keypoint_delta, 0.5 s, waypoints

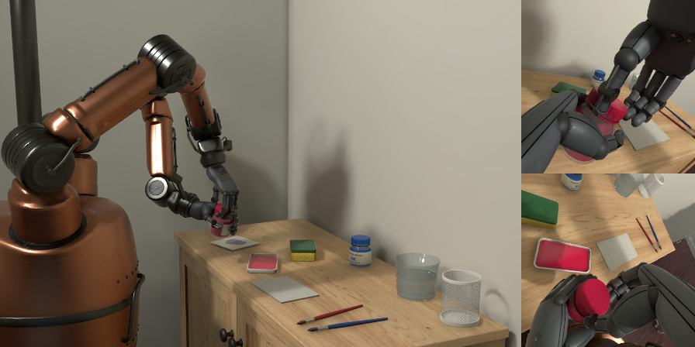R -96 466 1828, -22 94 26, 67 34 -66, 33, tips 13 12 105, 13 62 105, 3 53 104, -10 50 101. L -90 504 1820, 38 38 -85, -91 -1 -41, 20, tips 14 -27 102, 18 -65 105, 4 -55 101, -11 -63 101. Camera 618, 0 20 98, 100 0 0

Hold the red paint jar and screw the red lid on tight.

R501500501482490520522511479t500490499i501513500m501525501r500521502 L496500497518502508489501495t501478492i500512500m500507497r500501500
